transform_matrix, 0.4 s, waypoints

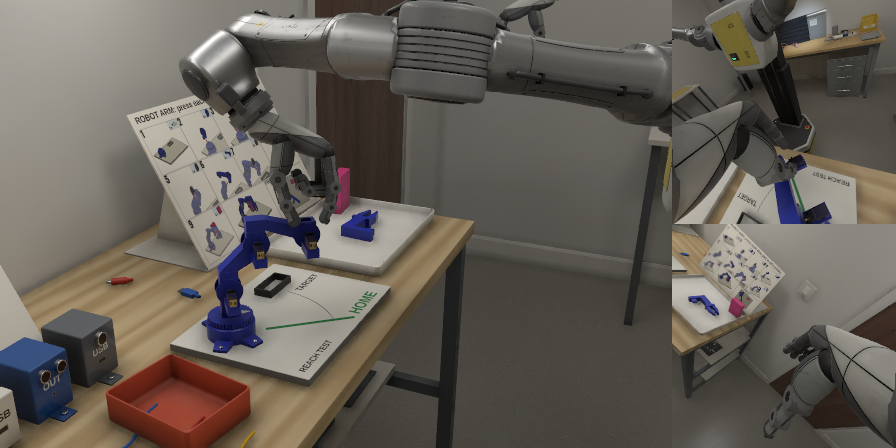R 498 -360 302, 0 0 -100, 96 29 0, 104, tips 9 -10 133, 25 112 135, 6 113 135, -11 113 131. L 539 466 193, -21 21 -95, 73 68 0, 13, tips 15 -30 134, 16 -71 136, 7 -47 80, -11 -44 71. Camera 52 1268 545, 45 -81 -36, -87 -48 0
right matrix: -0.290 0.957 0.004 0.498 0.957 0.290 0.000 -0.360 -0.001 0.004 -1.000 0.302; gripper: 0.104; thumb: 0.009 -0.010 0.133; index: 0.025 0.112 0.135; middle: 0.006 0.113 0.135; ring: -0.011 0.113 0.131
left matrix: -0.653 0.729 -0.208 0.539 0.696 0.685 0.214 0.466 0.298 -0.005 -0.954 0.193; gripper: 0.013; thumb: 0.015 -0.030 0.134; index: 0.016 -0.071 0.136; middle: 0.007 -0.047 0.080; ring: -0.011 -0.044 0.071

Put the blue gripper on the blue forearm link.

right matrix: -0.290 0.957 0.005 0.498 0.957 0.290 0.002 -0.361 0.000 0.005 -1.000 0.302; middle: 0.007 0.113 0.135
left matrix: -0.766 0.619 -0.172 0.552 0.601 0.785 0.151 0.436 0.229 0.013 -0.973 0.244; gripper: 0.028; thumb: 0.013 -0.018 0.134; index: 0.016 -0.083 0.136; ring: -0.011 -0.044 0.072
